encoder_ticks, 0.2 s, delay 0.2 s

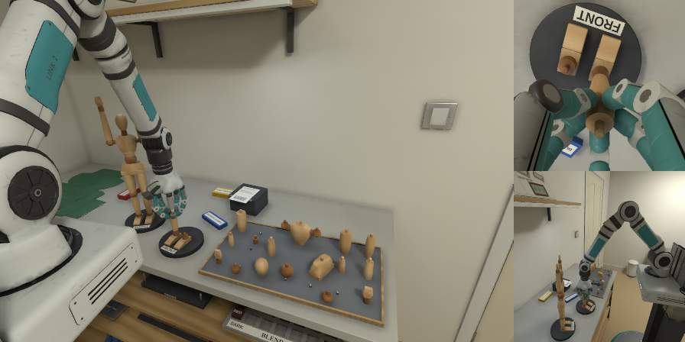R joints -11 37 115 -1 28 -28, 520 85 118, 0 -1 -100, 77 64 -1, 19, tips 0 -17 146, 17 -5 147, 11 14 146, -11 15 146, -16 -5 147. Torso joints 802. Camera -141 -408 600, 88 26 -41, 26 -96 -4
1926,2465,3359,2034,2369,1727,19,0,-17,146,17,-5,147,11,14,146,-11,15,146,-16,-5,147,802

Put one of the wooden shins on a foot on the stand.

1926,2474,3355,2033,2364,1728,4,0,-5,140,-2,1,135,0,-1,135,0,0,136,3,1,135,801
